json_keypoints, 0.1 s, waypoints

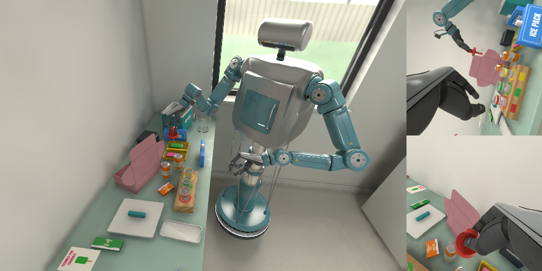R 514 -224 302, 24 31 -92, 79 -62 0, 0, tips 15 35 124, 16 55 125, 7 45 62. L 399 117 208, 68 -17 -71, -29 83 -48, 6, tips 15 -32 124, 16 -62 125, 6 -44 74. Base. Camera 928 489 837, -54 -62 -57, -77 64 4
{"right": {"points": [484.6, -261.6, 412.0, 506.0, -217.5, 302.0, 522.0, -230.1, 301.9], "thumb": [14.8, 34.7, 123.7], "index": [16.2, 55.0, 125.3], "middle": [6.6, 45.0, 62.3]}, "left": {"points": [316.7, 137.6, 293.6, 394.7, 128.1, 202.0, 402.4, 106.3, 214.6], "thumb": [15.3, -31.5, 124.5], "index": [15.7, -62.0, 125.4], "middle": [6.4, -43.6, 74.0]}, "base": [0.0, 0.0, 0.000]}

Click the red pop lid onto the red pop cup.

{"right": {"points": [520.9, -194.0, 401.9, 534.4, -146.4, 292.2, 552.3, -155.8, 292.1], "thumb": [18.2, 60.8, 112.3], "index": [21.6, 29.0, 111.6], "middle": [6.6, 45.0, 62.1]}, "left": {"points": [317.0, 136.3, 293.3, 394.6, 127.6, 201.2, 402.4, 105.5, 213.7], "thumb": [15.4, -31.2, 124.5], "index": [15.7, -62.2, 125.5], "middle": [6.3, -43.0, 73.7]}, "base": [0.3, 0.4, 0.000]}
